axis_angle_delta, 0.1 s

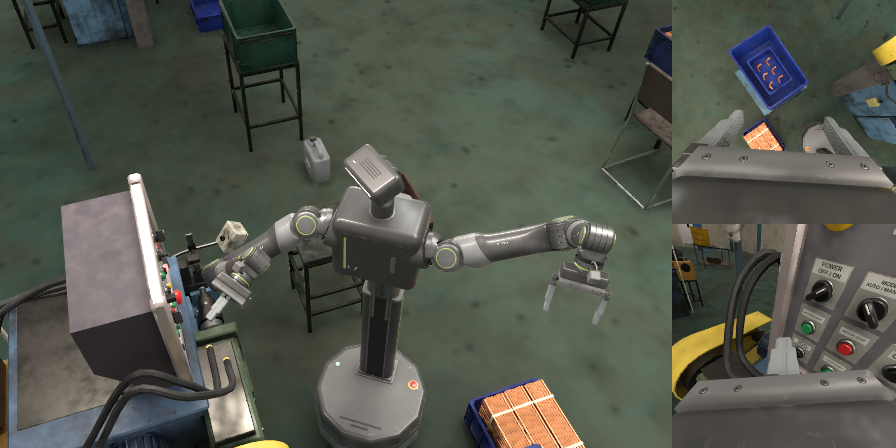R 537 -369 1458, 92 -31 -24, -25 -93 27, 0. L 343 568 1622, 43 -3 -90, -5 -100 1, 110. Camera 1383 275 2949, -64 -20 -74, -30 95 0

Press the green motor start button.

right position: 0.5 -1.5 -2.9; rotation: -0.21 -0.73 -0.64 11.7; gripper: 0.1
left position: -0.1 -0.1 0.0; rotation: 0.62 -0.78 0.11 0.1
